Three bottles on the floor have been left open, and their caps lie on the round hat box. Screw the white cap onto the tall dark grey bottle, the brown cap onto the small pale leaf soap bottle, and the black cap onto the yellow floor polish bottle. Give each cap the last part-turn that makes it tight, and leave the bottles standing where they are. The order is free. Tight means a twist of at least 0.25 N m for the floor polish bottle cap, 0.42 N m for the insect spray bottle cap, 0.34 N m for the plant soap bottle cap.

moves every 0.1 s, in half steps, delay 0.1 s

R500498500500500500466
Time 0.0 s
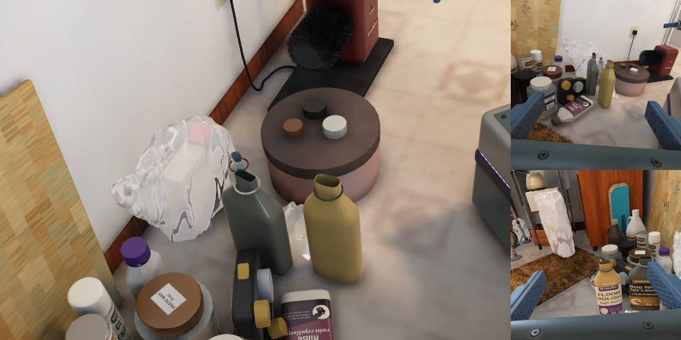C545 R541669508452511413413505548110e630602580 L569669327439519577578498562110e679628320

R496504501499506496500 L496502505
R488512504500514490500 L491506514498500501500
R475526506500530477500 L482512529495502504500
R460540510503546463500 L471520544490504507500
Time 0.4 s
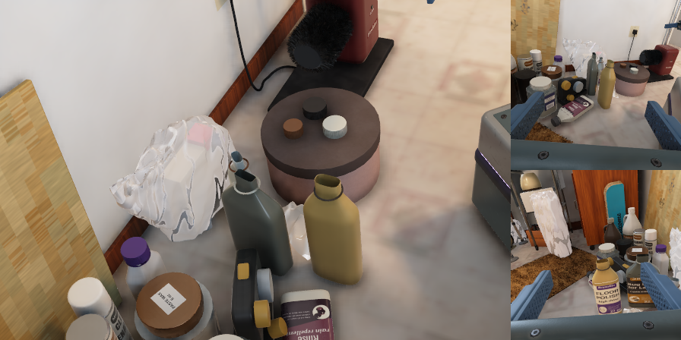C545 R540670509449513415415508552085e630602579 L568670328439519577578498562110e679629320

R445558516499564448500 L457530562489504508500
R432576523492580436500 L445538581488502511500
R420592527485594429500 L433546597490502510500
R414606529478600427500 L424552612493500510500
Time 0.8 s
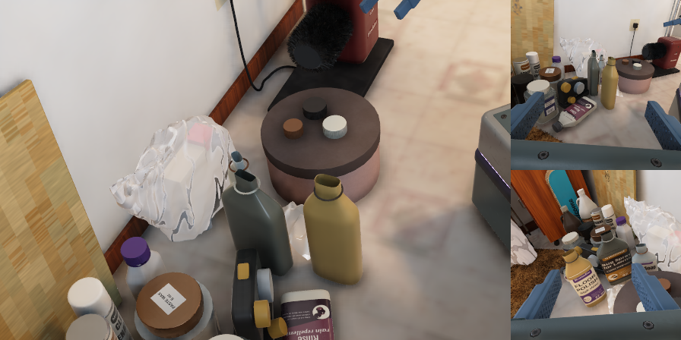C545 R530680512428530438445530578076e635607575 L560675339439521577579506561110e674636328

R411614531474602425500 L417556619
R413620530473600423500 L414558626496498505500
R415622526473596420500 L414560626496500501500
R420622523473592418500 L414560626
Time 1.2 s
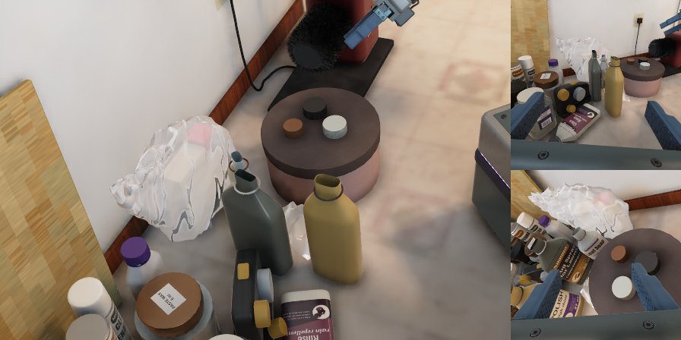C545 R515699517422557476513552584076e635624560 L547685359438520576579511561110e662646346

R430616520473590413500 L414560626495502496500
R439606518475590409500 L416560628495504494500
R454590515479586408500 L416560628493508490500
R464572509481578412500 L418562628492510489500
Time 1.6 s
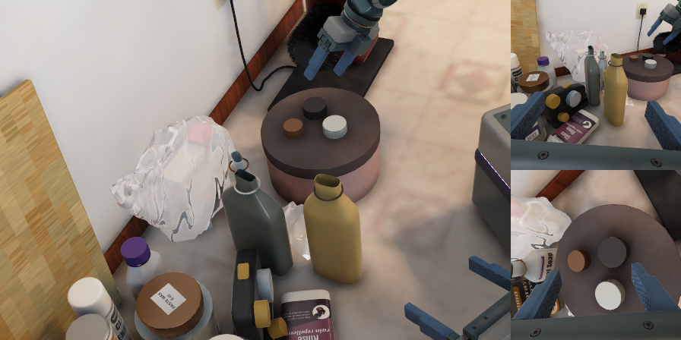C545 R503719521452588499575541552076e616639543 L532695380440523576580511559110e647652365

R478552504485564424500 L422560623490514487500
R486534501489550438500 L430554614488516487500
R494518499493532458500 L439546598484518489500
L451540581483518490500
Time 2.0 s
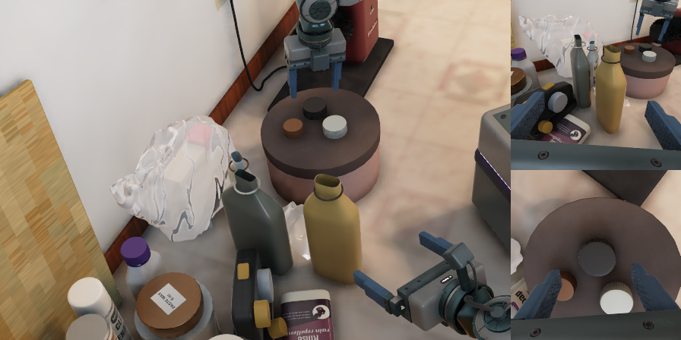C545 R499729521493600500598506518076e589643531 L519706400448532579585508552110e629651377

L462530563486516491500
L475522546490512493500
L484512529494508495500
hold
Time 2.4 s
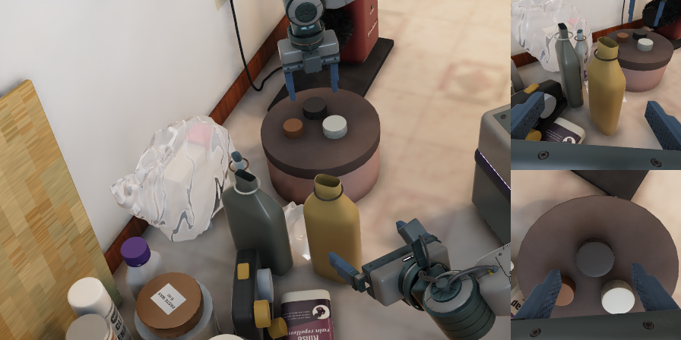C545 R499729521500600500599500513076e583642528 L513711411457540581589508544110e616647382

hold
hold
hold
R500498500
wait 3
R501504502
R500514503
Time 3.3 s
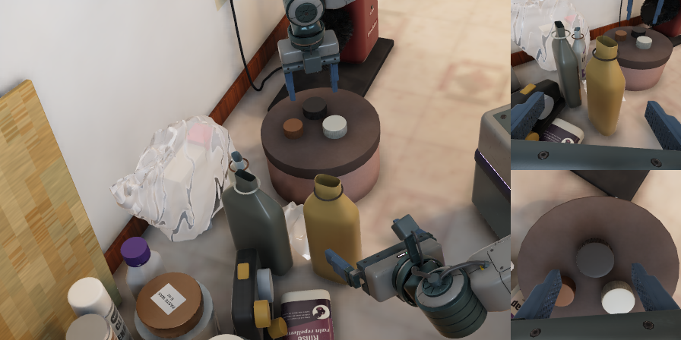C545 R499729521500600500599500514076e583642528 L512712412458541581590507543110e614647383

R498530504
R497540502
R498546501
R500544500
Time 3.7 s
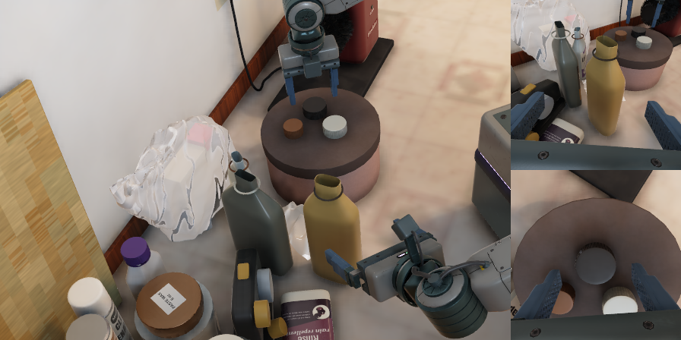C545 R498734522500600500599500514076e581642526 L512711412458541581590507543110e614647383

R502536499
R500526500
hold
hold
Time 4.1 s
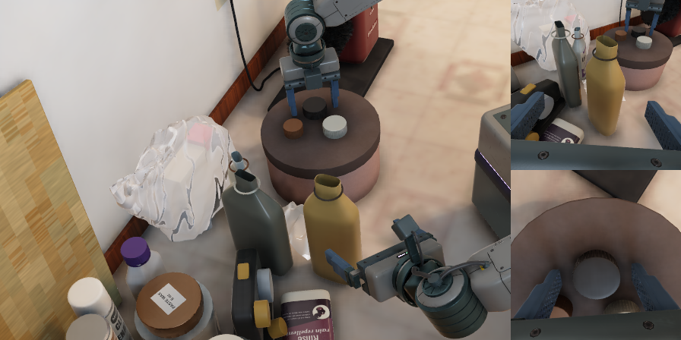C545 R498741522500600500599500514076e578642523 L512712412458541581590507543110e614647383

hold
R500498500500500500460
R500498500500500500460
R500498500500500500460
hold
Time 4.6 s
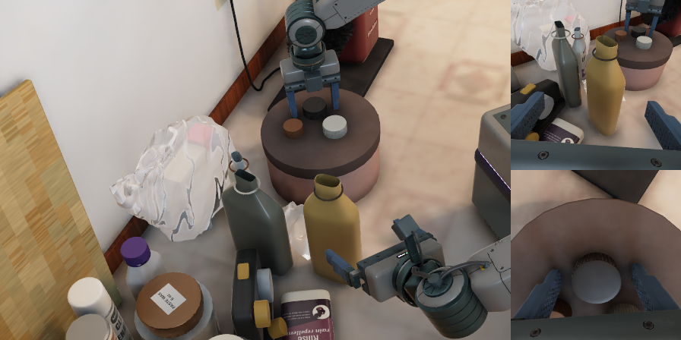C545 R498742522500600500599500514076e577642522 L512712412458541581590507543110e614647383

R502496499500500500460
R502496499500500500460
R502496499500500500490
R500496500500500500490
R500496500500500500490
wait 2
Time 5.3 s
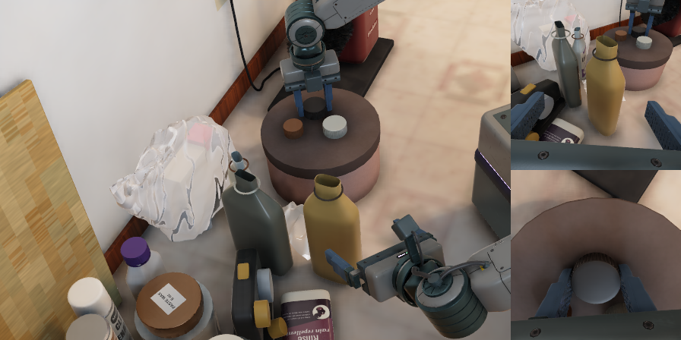C545 R498742522500600500599500514048e577642522 L512712412458541581590507543110e614647383

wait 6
R500494500
hold
hold
hold
hold
R502482496501498502500
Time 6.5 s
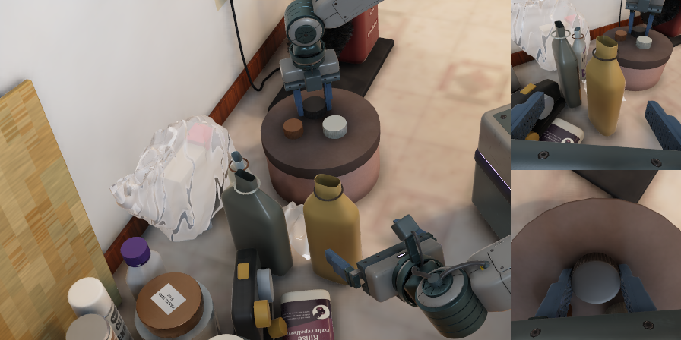C545 R498741522500600500599500514048e577642522 L512712412458541581590507543110e614647383

R502466493501492502500
R505442476500480500500
R506422458500468500500
R506404428500450500500
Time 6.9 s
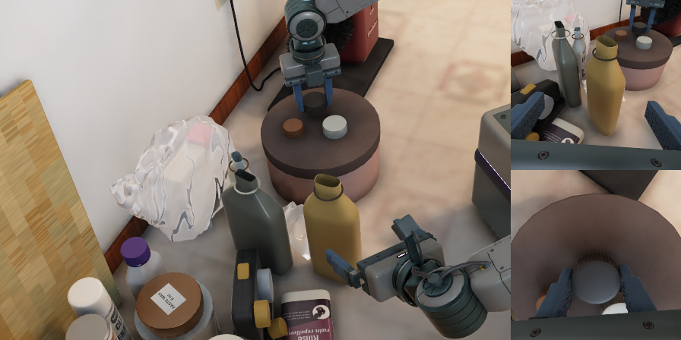C545 R499736520500600500598500520048e580643524 L512712412458541581590507543110e614647383

R511394404500436500500
R513390383500426500500
R514390372499420498500
R515394366499418498500
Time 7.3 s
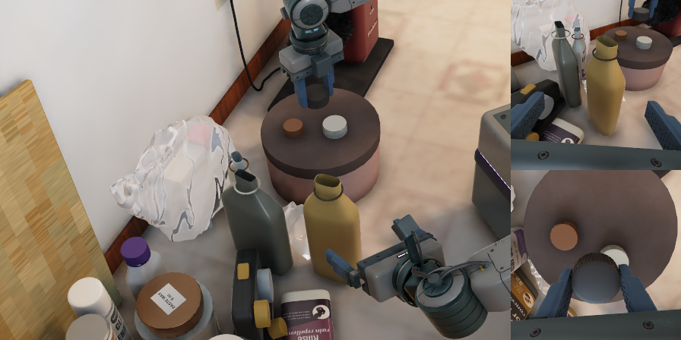C545 R500719504499600500585500553048e587645523 L512712412458541581590507543110e614647383

R514400362499416498500
R515416356500418500500
R516434351500418500500
R517458345500418500500
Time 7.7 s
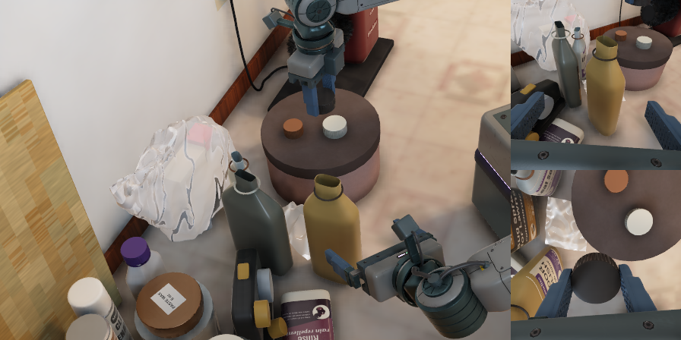C545 R502704482500600500551500586048e589649510 L512711412458541581590507543110e614647383

R516476341500418500500
R516490348500424500500
R514496365500434500500
R512500396500450500500
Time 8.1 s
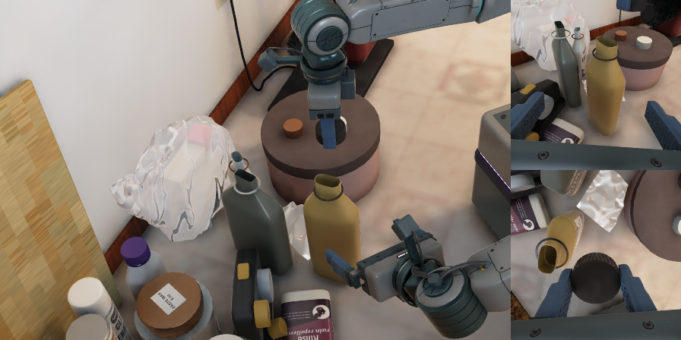C545 R505700456500600500508500600048e591650486 L512712412458541581590507543110e614647383

R508500427498464501500
R506500461
R504498482
R501498494500498500500
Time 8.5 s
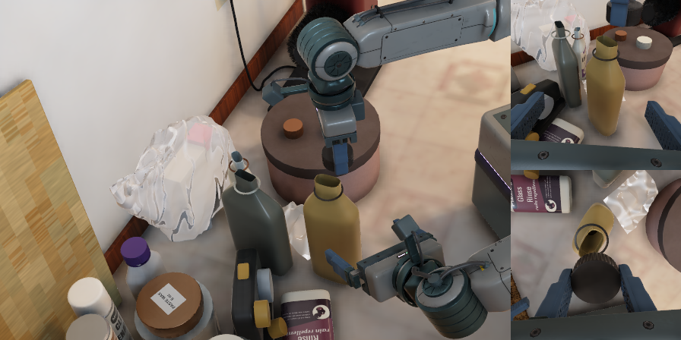C545 R506700444500600500488500599048e592649474 L512712412458541581590507543110e614647383

hold
hold
hold
R494502499
R489508498
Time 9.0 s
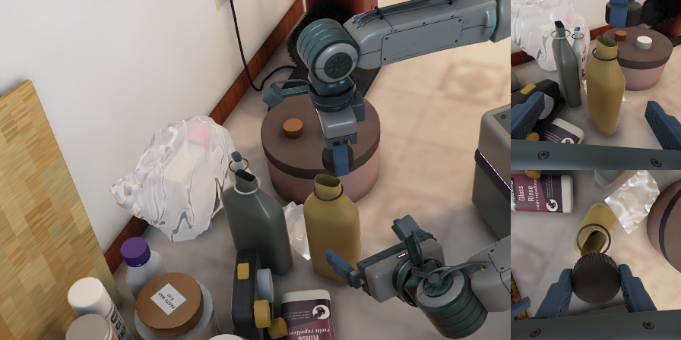C545 R506700444500600500487500599048e592649473 L512712412458541581590507543110e614647383

R479518496
R474524495
R476530495
R482532496
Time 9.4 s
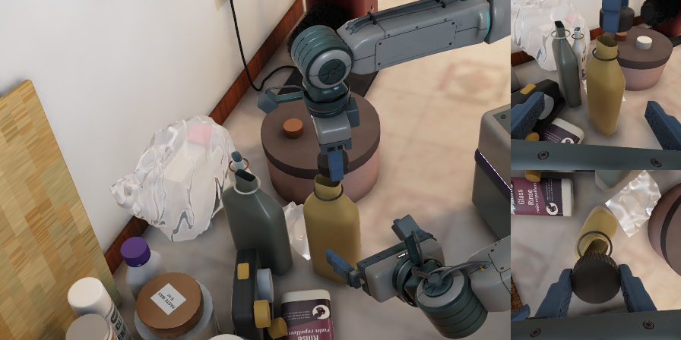C545 R504703443500600500487500599048e589648473 L512712412458541581590507543110e614647383

R492534499
R494532499
R500532500
R500530500
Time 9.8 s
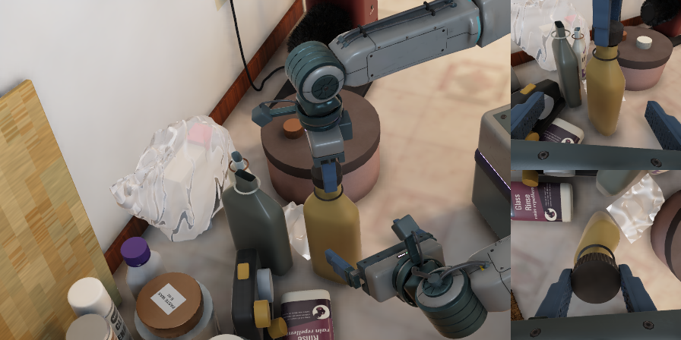C545 R501709443500600500487500599048e586647473 L512712412458541581590507543110e614647383

R500524500
R501516502
R500508500
hold
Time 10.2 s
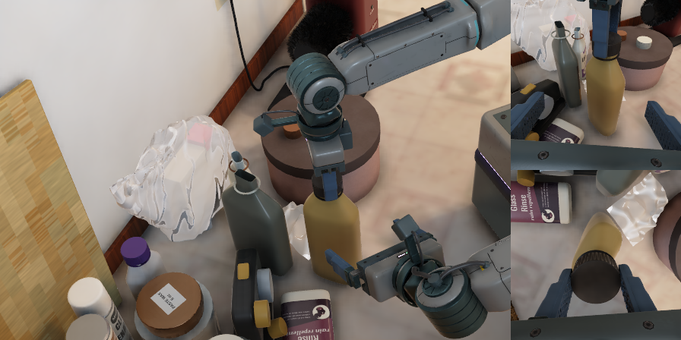C545 R501713443500600500487500599048e585647473 L512711412458541581590507543110e614647383

hold
hold
hold
R503510500
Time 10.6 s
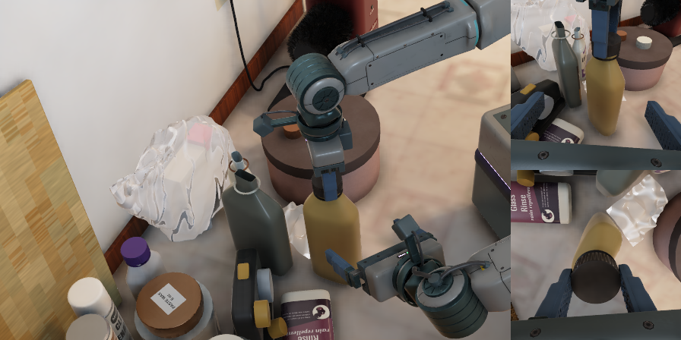C545 R501713443500600500487500599048e585647473 L512711412458541581590507543110e614647383

R506514501500504500500
R506516501500522500500
R506516501500548500500
R504516502500586500500
